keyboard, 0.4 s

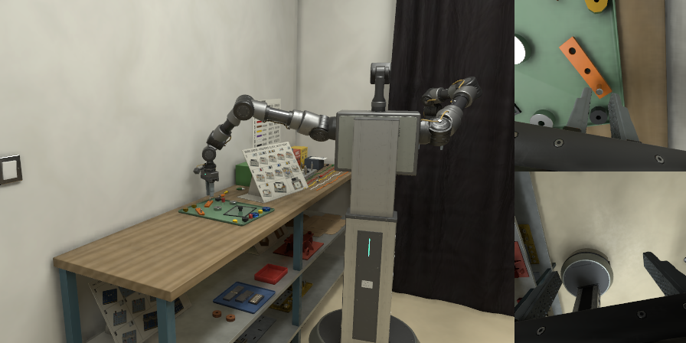R 964 356 2350, 0 100 0, 95 0 -30, 110. L -244 558 2113, 0 100 0, -57 0 82, 24. Base. Camera 612, 0 20 98, 100 0 0

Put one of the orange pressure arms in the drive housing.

L> a1 f1
